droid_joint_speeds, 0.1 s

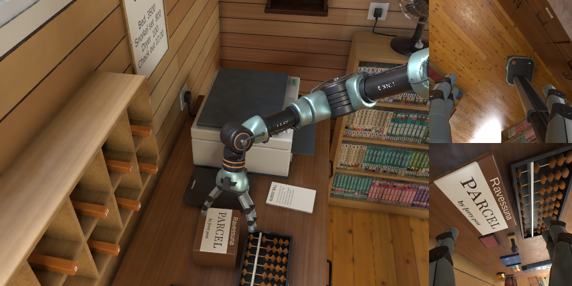R joints 2 50 82 -111 71 48, 489 -480 132, 30 27 -92, -54 84 7, 126, tips 0 -75 145, 12 74 147, -12 74 147. L joints 13 121 139 -59 76 -49, 314 326 462, 0 0 -100, 0 -100 0, 126, tips 0 75 145, 12 -74 147, -12 -74 147. Torso joints 897. Camera 886 135 1026, -39 -66 -65, -85 53 -3

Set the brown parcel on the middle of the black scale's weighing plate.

[0.34, -0.15, -0.68, -0.03, 0.10, -1.20, 0.00, 0.000, 0.000, 0.000, 0.000, 0.000, 0.000, 0.000, 0.000, 0.000, 0.01, -0.02, 0.00, -0.01, 0.02, 0.01, 0.00, 0.000, 0.000, 0.000, 0.000, 0.000, 0.000, 0.000, 0.000, 0.000, 0.000]
